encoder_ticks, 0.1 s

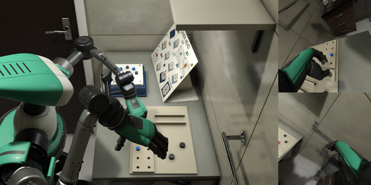R joints 137 51 -64 87 -91 116 -145, 439 -272 485, 0 0 -100, 100 0 0, 96, tips 15 -12 123, 21 106 124, 4 106 125, -13 107 122, -28 104 102. L joints 92 73 -80 130 92 -56 -2, 420 134 96, 0 -1 -100, -52 86 -1, 24, tips 15 -27 124, 24 -67 125, 6 -66 125, -9 -40 65, -21 -39 59. Torso joints 204. Base. Camera 427 -763 1154, 1 72 -69, 100 -1 1
3608,2634,1317,3037,1010,3366,401,96,15,-12,123,21,106,124,4,106,125,-13,107,122,-28,104,102,3096,2874,1143,3523,3093,1410,2020,24,15,-27,124,24,-67,125,6,-66,125,-9,-40,65,-21,-39,59,204,0,0,2048

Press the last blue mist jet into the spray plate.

3607,2634,1317,3038,1010,3366,401,96,15,-12,123,21,106,124,4,106,125,-13,107,122,-28,104,102,3087,2772,1124,3518,2951,1407,2211,24,15,-27,124,23,-67,125,6,-66,125,-9,-40,65,-21,-39,59,204,0,0,2048
